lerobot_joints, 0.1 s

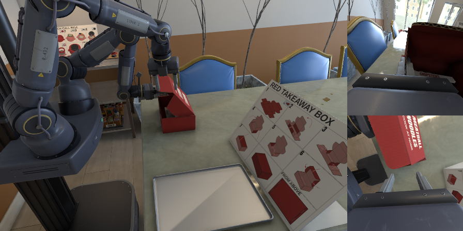R joints -33 34 -10 89 -6 57 -50, 484 -10 240, 8 18 -98, 98 -22 4, 61. L joints -21 69 -34 133 8 -98 17, 501 220 119, 99 6 -11, 7 -100 6, 2. Torso joints 495. Base. Camera 421 -770 571, 9 85 -52, 99 -14 -5
{"right_j1.pos": -33.0, "right_j2.pos": 34.2, "right_j3.pos": -9.5, "right_j4.pos": 88.9, "right_j5.pos": -6.3, "right_j6.pos": 57.0, "right_j7.pos": -50.0, "right_grip.pos": 56, "left_j1.pos": -20.7, "left_j2.pos": 68.9, "left_j3.pos": -33.9, "left_j4.pos": 133.1, "left_j5.pos": 8.2, "left_j6.pos": -97.5, "left_j7.pos": 16.8, "left_grip.pos": 2, "t1.pos": 494.9, "forward.pos": 0.0, "left.pos": 0.0, "turn_left.pos": 0.0}

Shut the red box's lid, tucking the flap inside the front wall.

{"right_j1.pos": -35.4, "right_j2.pos": 45.3, "right_j3.pos": -7.2, "right_j4.pos": 73.0, "right_j5.pos": -6.8, "right_j6.pos": 71.9, "right_j7.pos": -51.2, "right_grip.pos": 56, "left_j1.pos": -20.7, "left_j2.pos": 68.8, "left_j3.pos": -34.0, "left_j4.pos": 133.0, "left_j5.pos": 7.9, "left_j6.pos": -97.3, "left_j7.pos": 16.9, "left_grip.pos": 0, "t1.pos": 494.7, "forward.pos": 0.0, "left.pos": 0.0, "turn_left.pos": 0.0}
